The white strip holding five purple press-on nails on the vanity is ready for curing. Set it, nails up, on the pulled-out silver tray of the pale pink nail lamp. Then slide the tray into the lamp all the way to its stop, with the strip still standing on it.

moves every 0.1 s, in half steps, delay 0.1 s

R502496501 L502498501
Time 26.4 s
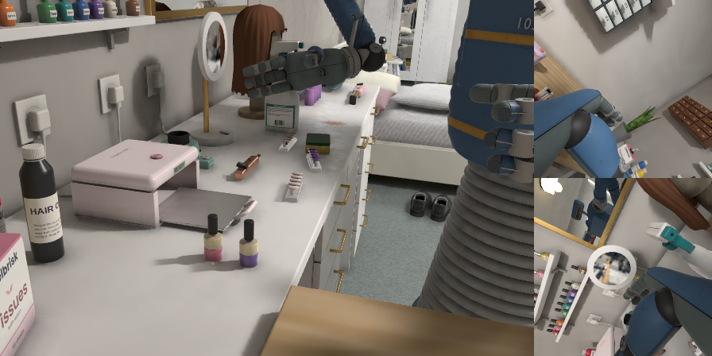C521 R510547574449500414417528549154t526483696i537667699m507668700r478668694e548470684 L576532408403499524524502597153t526517696i537333699m507332700r478331694e688454380

Ri499500500m500497500
Ri496500500m500469498r500484502
Ri493500499m501431477r500434490
Ri492500499m503417440r502408454
Ri494501499m503443435r504426417
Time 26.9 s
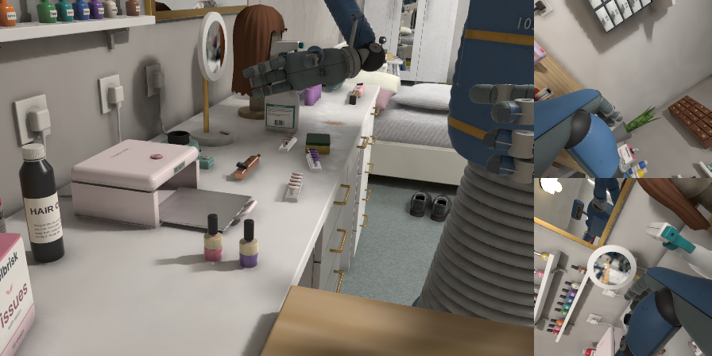C521 R510547574449500414417528549129t526483696i531666698m508609684r478616689e548470684 L576533408403499524524501597153t526517696i537333699m507332700r478331694e687454380

Rm502478457r504469430
Ri499500500m501495484
Rm501498490r500500491
Rt500501500i500499500m500500493
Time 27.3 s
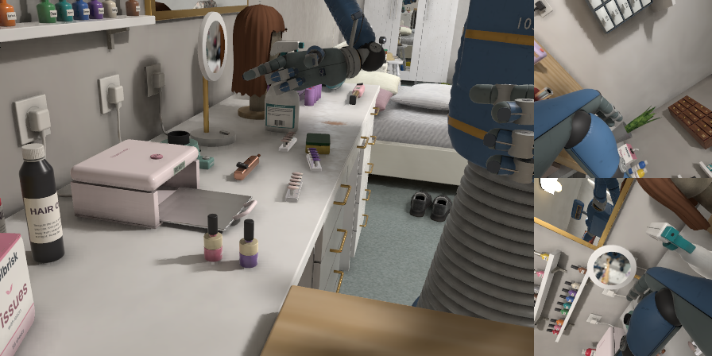C521 R510547574449500414417528549111t527482696i527668697m510570626r482565608e548470684 L576533408403499524524501597153t526517696i537333699m507332700r478331694e687454380

R499500491502504499500t500509502i500491503 L504496499
R494504477508508494500t500515502i500487502 L506494495
R489510455514516490500t500513501i500483501 L509494490
R485518433519524485500i500489499 L512494483
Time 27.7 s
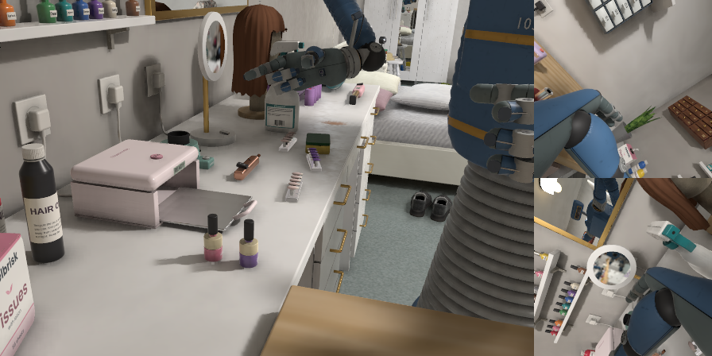C521 R509548573447503415419528552094t526493698i527654700m510570620r482564607e544470679 L577532408403499524524501597153t526517696i537333699m507332700r478331694e688453380

R490526417523530480500i500496500 L513492479
R498532410525532479500i500495500 L515492477
R516536413526532477500t500504498 L515490477
R537538419526530477500t500501500i500496500m500500499 L517490480
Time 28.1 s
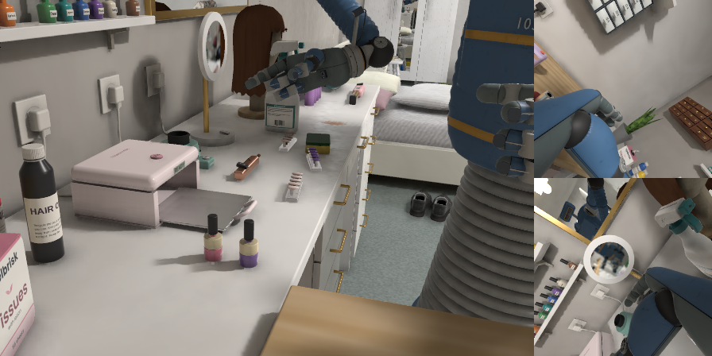C521 R506552562436517425430529566084t527499698i527646700m510570620r482564607e533472659 L578532405403499524524501597153t526517696i537333699m507332700r478331694e691452380

R550534438523528480500t500512501i500488501m501500496r500500496 L514490483
R555528456518522482500t500502500i500499500m501500500r500500499 L512490487
R552522472515518486500t500508500i500494500m500500499r500500499e484520388 L510492488
R550520482512516487500t500500499i500506499m500500502r500500502e487472366 L507492490
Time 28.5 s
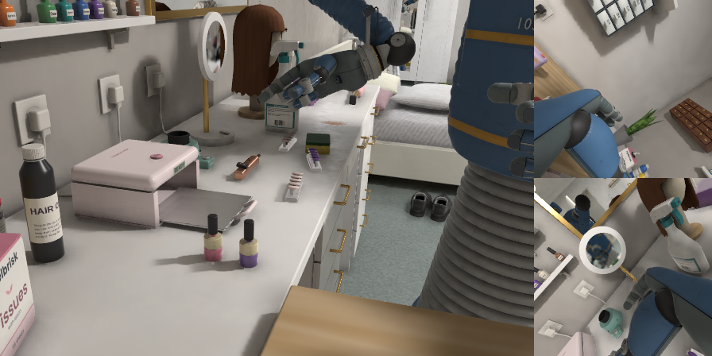C521 R512559552428535440446526580071t527507699i527636700m511570618r482565604e526479633 L580531401403499524524501597153t526517696i537333699m507332700r478331694e695450380

R559520487517520486500e494442329 L508492488e498498501
R571522488522524484500e503436313 L511490485e510494501
R581528489525530479500e517460323 L511492485
R583534490528532477500e523478344 L510492488
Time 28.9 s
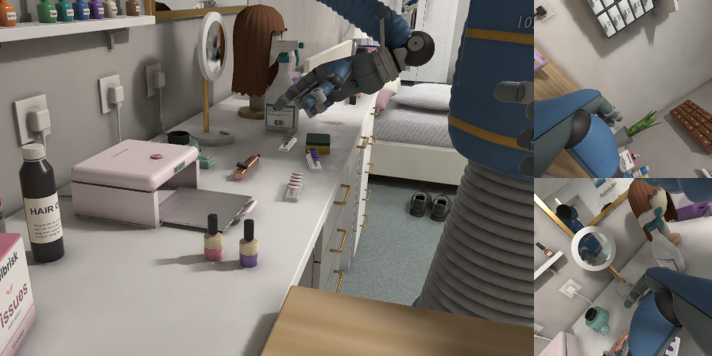C521 R521564550425545451457523587073t527507698i527642699m511570620r482565606e524475608 L581530399403498524524501597153t526517696i537333699m507332700r478331694e697449380

R578540491529534475500e531484359
R574548491527532475500e536484369
R567558491527532475500e540484376
R564560490524532476500e544484384 L501496502
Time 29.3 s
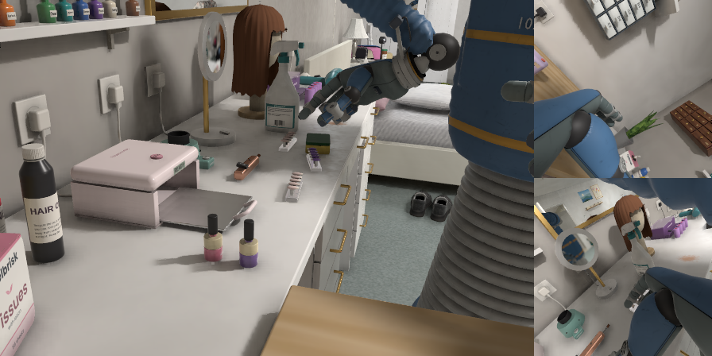C521 R535572549425561474476513596074t527507698i527642699m511570620r482565606e529472583 L582529397403499524524501597153t526517696i537333699m507332700r478331694e699448380

R553558491521528479500e544484396
R542554494516522482500e540488416
R530544499510512486500e531492440
R521534500505506491500e524494457
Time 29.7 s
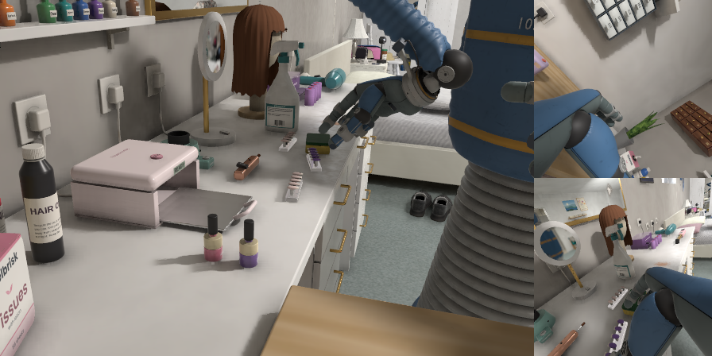C521 R544582548429570494494502600074t527507698i527642699m511570620r482565606e536471564 L583530397403499524524501597153t526517696i537333699m507332700r478331694e699448380

Re513494477
R506508502
hold
hold
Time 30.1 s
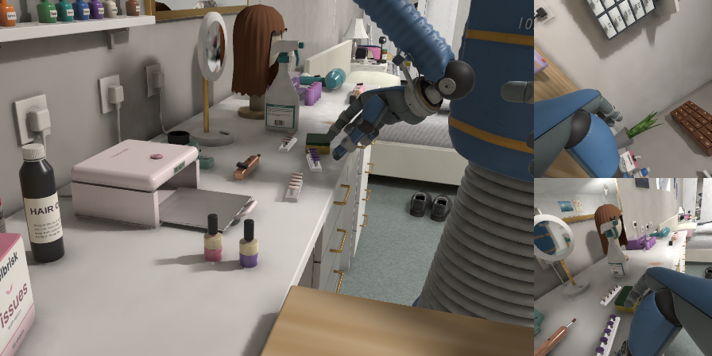C521 R547587548431572498496499600074t527507698i527642699m511570620r482565606e539470558 L582529397403499524524501597153t526517696i537333699m507332700r478331694e699448380

R501498502
hold
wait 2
R501496504 L503494505
L502492507
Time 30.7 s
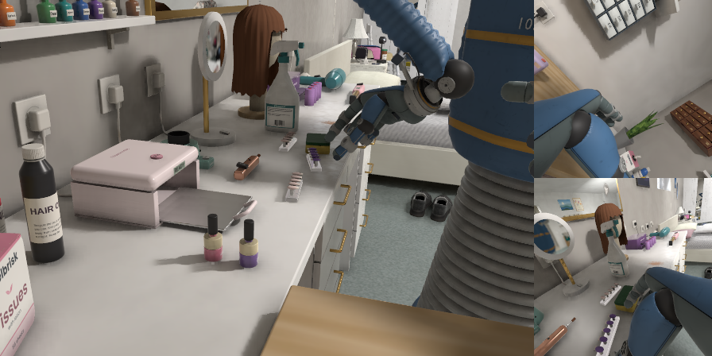C521 R547587548432573498496499600074t527507698i527642699m511570620r482565606e539470559 L582529397403499524524501597153t526517696i537333699m507332700r478331694e699448380

R503496505
L501494504
hold
hold
hold
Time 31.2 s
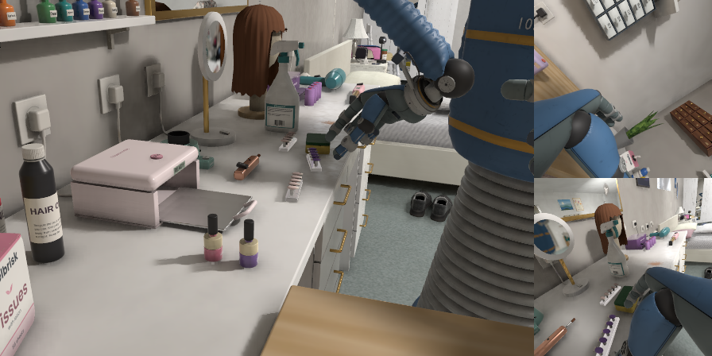C521 R547587549432573498496500600074t527507698i527642699m511570620r482565606e539470559 L583529398403499524524501597153t526517696i537333699m507332700r478331694e700448380

R479500500499500498500e502478499
R457504497499500496500e502458501
R439516496500500494500e498462508
R437528495499502491500
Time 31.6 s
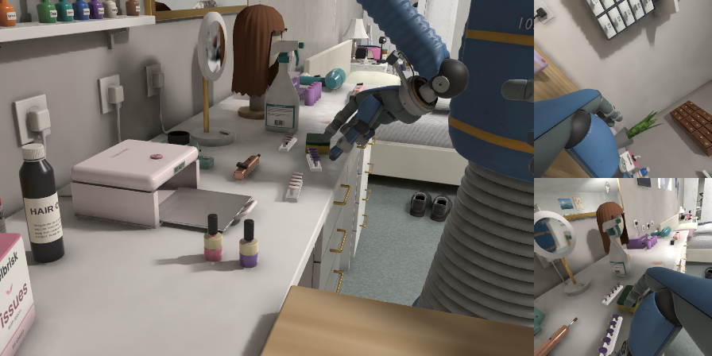C521 R543587548432574497496500600074t527507698i527642699m511570620r482565606e539467559 L583529398403499524524501597153t526517696i537333699m507332700r478331694e700448380

R453532496499502491500
R469528499
R489516503
R498508501
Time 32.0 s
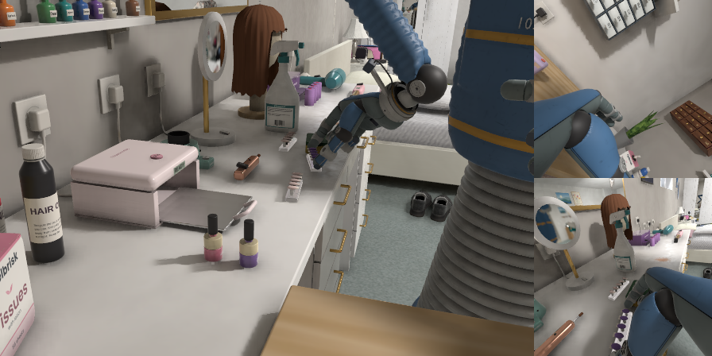C521 R535593547435576498497500600074t527507698i527642699m511570620r482565606e538465562 L582529398403499524524501597153t526517696i537333699m507332700r478331694e699448380

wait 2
R501498502
hold
R501500504
R501504504
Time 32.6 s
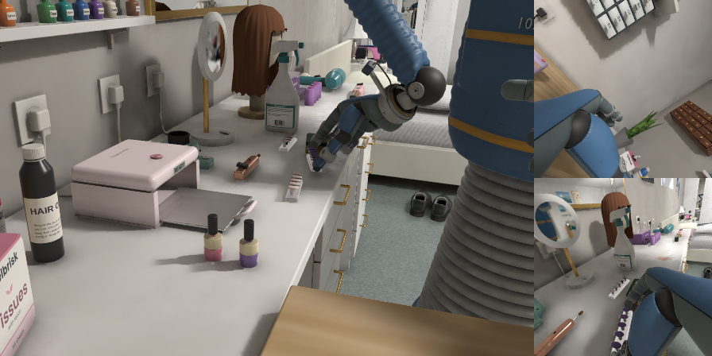C521 R535594547436576498497500600074t527507698i527642699m511570620r482565606e538466562 L583529398403499524524501597153t526517696i537333699m507332700r478331694e700448380

R503506505
hold
hold
Ri499500501
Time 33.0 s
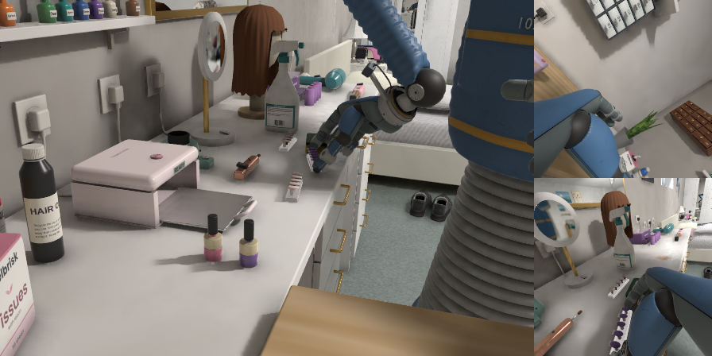C521 R535595548436576498497500600074t527507698i527642699m511570620r482565606e538467561 L583529398403499524524501597153t526517696i537333699m507332700r478331694e700448380

hold
hold
Rt500506500i500497500
Rt500514501i500490500
Rt499514500
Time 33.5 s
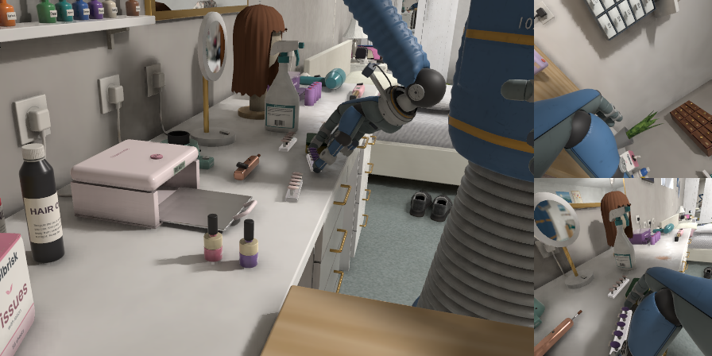C521 R535595548436576498497500600072t527508698i526642700m511570620r482565606e538467561 L583529398403499524524501597153t526517696i537333699m507332700r478331694e700448380

Rt499500500i500502500
Rt499500500i501500500m500500499r500500499
Rt499502500i500497500m500500495r500500496
Rm500499495r500500495
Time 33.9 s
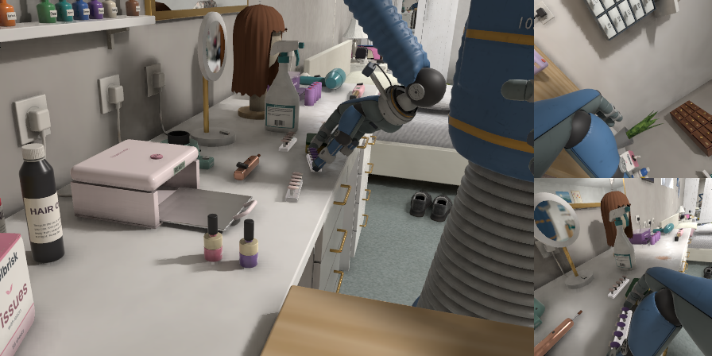C521 R535595548436576498497500600063t527515698i527638700m511570619r482565606e538467562 L583529398403499524524501597153t526517696i537333699m507332700r478331694e700448380

R499496502t499505500i500495500m500499495r500500495
R499492502m500500495r500501496
R499482502i500495500m500500495r500501496
R501470502t500506500i500495500m500501496r500501497
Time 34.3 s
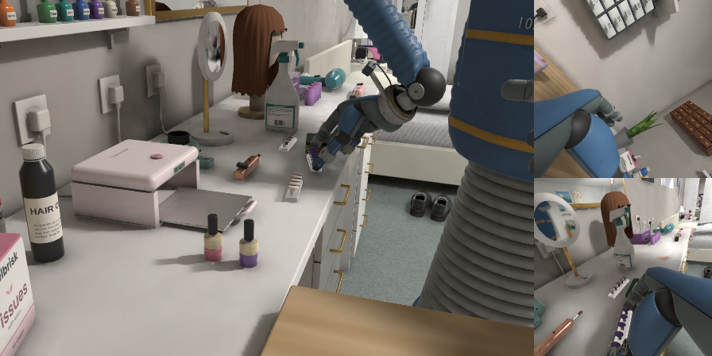C521 R535594548436576498497500600059t526518698i527635700m511570611r481566598e538466562 L583529398403499524524501597153t526517696i537333699m507332700r478331694e700448380

R500444500t500506500i500494500m500501497r500501497
R496422493500498500500t501507500i501493500m500501496r500501497
R480408471t501508500i501492500m500501496r500501496
R460410446500498500500i501492500m500501496r500501496
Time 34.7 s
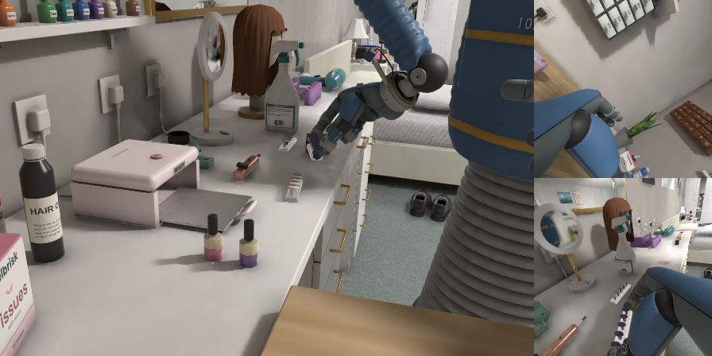C521 R535583546436577497496501600058t526519698i527634700m511571605r481567594e538457564 L583529398403499524524501597153t526517696i537333699m507332700r478331694e700448380

R442434417500498500500t500509499m500500497r500501497
R429460399502498501500
R424484387502496501500m500500498r500501499
R421494384499496502500e520526456
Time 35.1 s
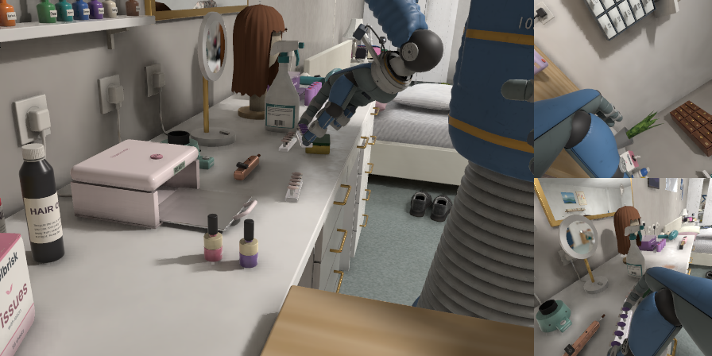C521 R526575533437577497495500600058t526519698i527634700m511571603r481568591e539451564 L583529398403499524524501597153t526517696i537333699m507332700r478331694e700448380

R423498384
R423498384497494503500
R423498384497492503500
R421498384
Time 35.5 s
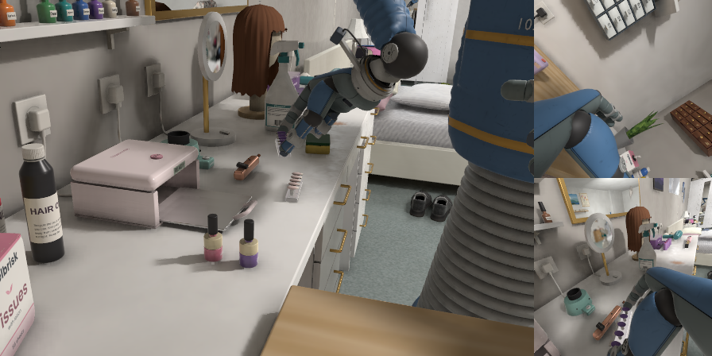C521 R513575514437578498495498600058t526519698i527634700m511572601r481569591e543455556 L583529398403499524524501597153t526517696i537333699m507332700r478331694e700448380

R421498384495492503500
R421498384495492503500
R423498384495490503500
R422502386
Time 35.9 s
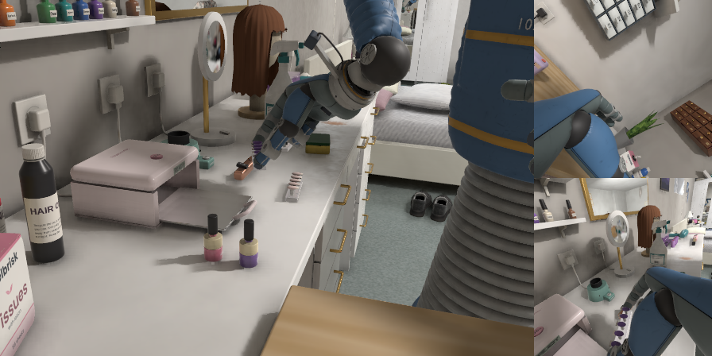C521 R500575494438578497493498600058t526519698i527634700m511572601r481569591e548462547 L583529397403499524524501597153t526517696i537333699m507332700r478331694e700448380

R420514398
R420528413494492505500
R423542437
R431556460
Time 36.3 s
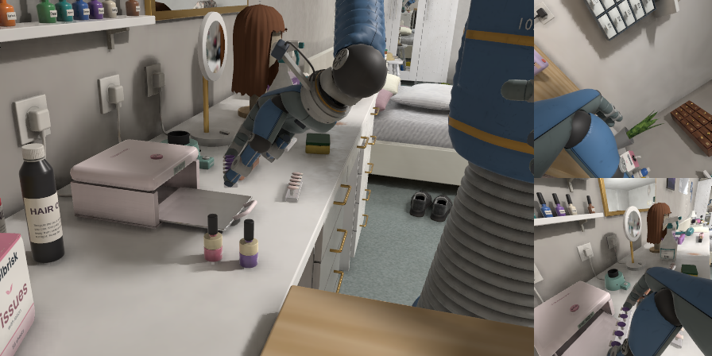C521 R487579477438579496492498600058t526519698i527634700m511572601r481569591e557475536 L583529397403499524524501597153t526517696i537333699m507332700r478331694e700448380

R443558482496492507500
R457552497
R472536504
hold
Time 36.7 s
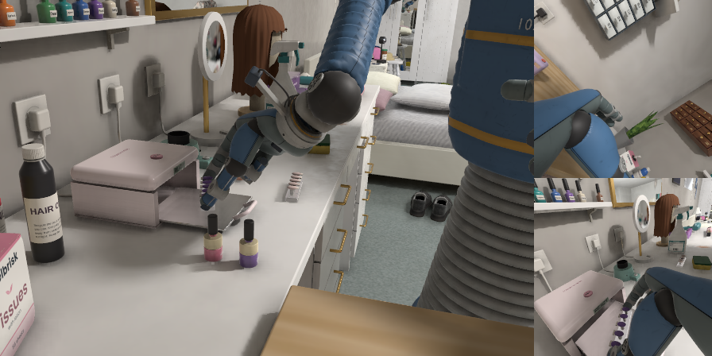C521 R477588473438578495490499599058t526519698i527634700m511572601r481569591e565491530 L583529398403499524524501597153t526517696i537333699m507332700r478331694e700448380

hold
hold
hold
hold
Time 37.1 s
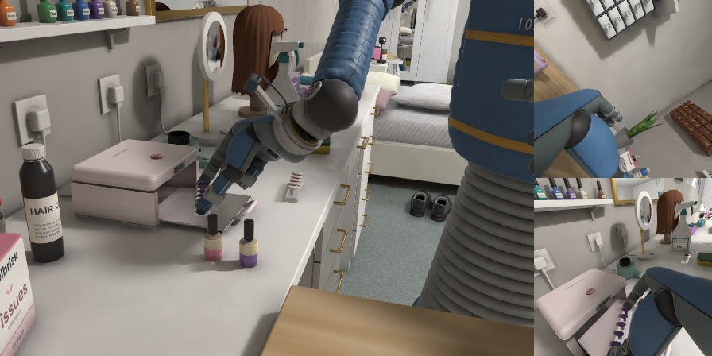C521 R476590473436577493488500599058t526519698i527634700m511572601r481569591e565494531 L583529398403499524524501597153t526517696i537333699m507332700r478331694e700448380

hold
R505502506
R505506506
R505510506
R502510507t501508500i500491500r500501499
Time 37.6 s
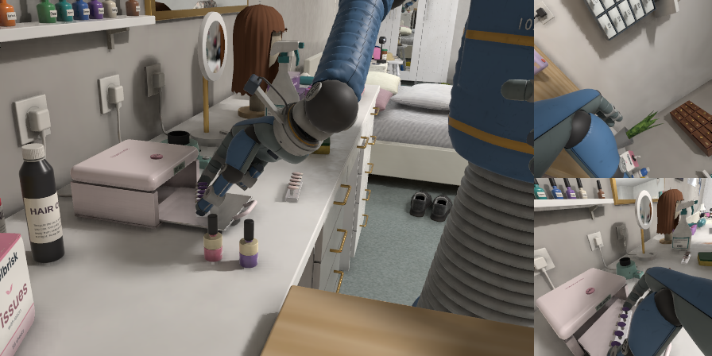C521 R476591473437577493488500599058t526519698i527634700m511572601r481569591e565494531 L583529398403499524524501597153t526517696i537333699m507332700r478331694e700448380

R502510507
R504494507
hold
hold
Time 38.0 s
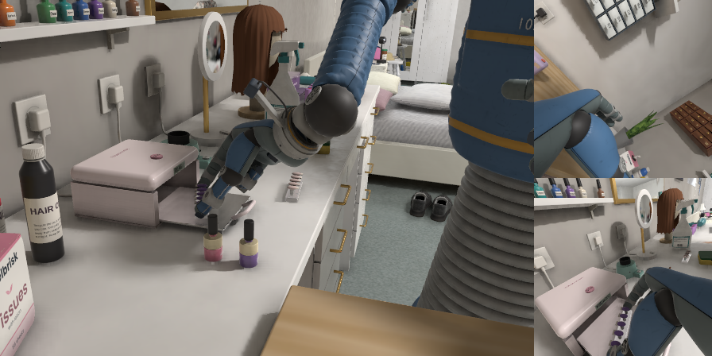C521 R476591473436577493488500599058t527519698i527634700m511572601r481569590e565495531 L583529398403499524524501597153t526517696i537333699m507332700r478331694e700448380

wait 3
Rt500505500i500495500
Rt500501500i500499500
Rt500499500i500501500
Rt500497500i500503500
Rt500496500i500504500
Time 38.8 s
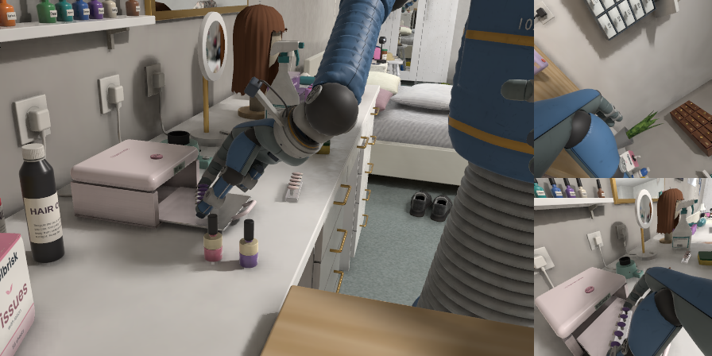C521 R476591473436577493488500599060t527517698i526635700m511572601r481570590e565495531 L583529398403499524524501597153t526517696i537333699m507332700r478331694e700448380

Rt500491500i500507500m500499504r500498503
Rt500491500i500510500m500499509r500496509
Ri501505500m500500509r500496510
Ri501500500m500500510r500498510
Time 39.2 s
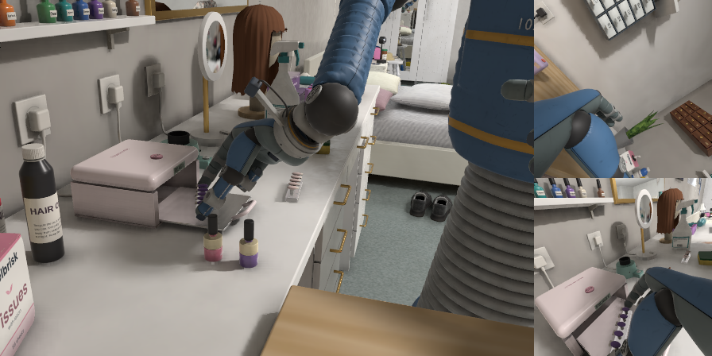C521 R476591473436577493488500599073t527508698i526644700m511571608r481566596e565495531 L583529398403499524524501597153t526517696i537333699m507332700r478331694e700448380

Ri500498500m500499508r500499507
R509488505m500499507r500500505
R519476506
R540460500496498501500
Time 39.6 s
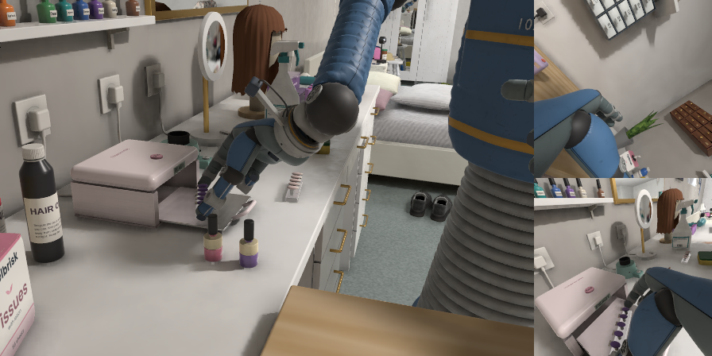C521 R476591473436577493488500599074t527507698i526643700m511570619r481565606e565495531 L583529398403499524524501597153t526517696i537333699m507332700r478331694e700448380

R562450488489496501500
R584450473483494501500
R595460458477494501500
R599470445475494501500
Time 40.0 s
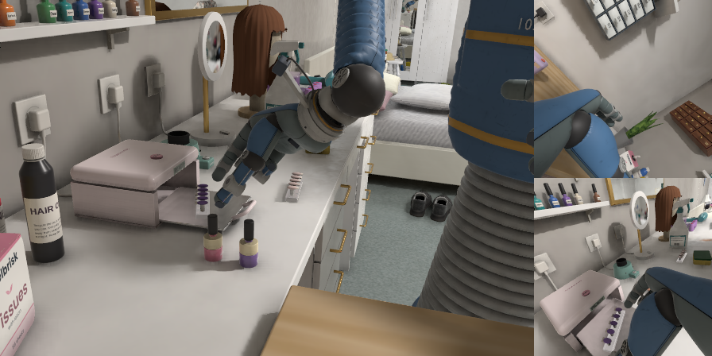C521 R486584469435575485485506599074t527507698i526643700m511570619r481565606e559481534 L583529398403499524524501597153t526517696i537333699m507332700r478331694e700448380

R598478438472492502500
R596488440470492501500
R592506447470490501500
R580524458472492502500
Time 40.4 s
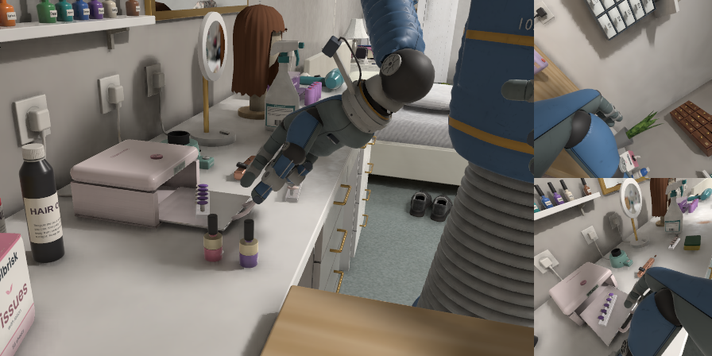C521 R503581457435569469479524595074t527507698i526643700m511570619r481565606e559471533 L583529397403498524524501597153t526517696i537333699m507332700r478331694e700448380

R556536475477492501500
R532538491483494501500
R512526502490496499500
hold
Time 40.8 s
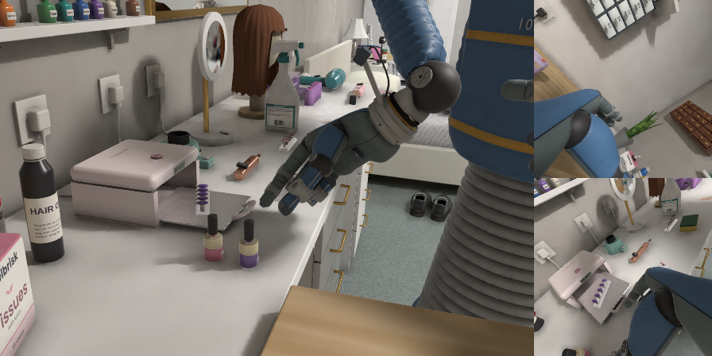C521 R510586453434564460476533591074t527507698i526643700m511570619r481565606e560472533 L583529398403499524524501597153t526517696i537333699m507332700r478331694e700448380

hold
hold
R489496509
R475496513
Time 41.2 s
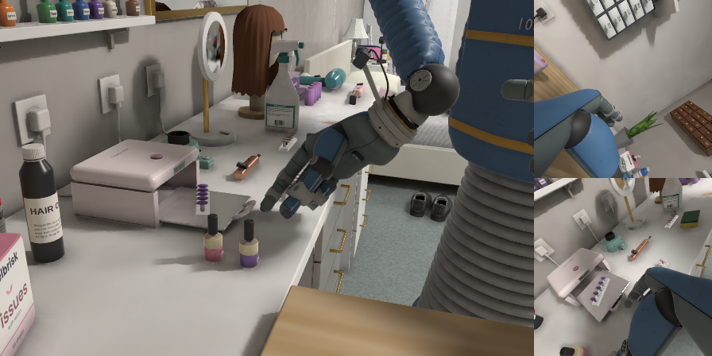C521 R510587453435564458476534591074t527507698i526643700m511570619r481565606e559472534 L583529398403499524524501597153t526517696i537333699m507332700r478331694e700448380

R461496519
R452496519
R439496521
R428496524
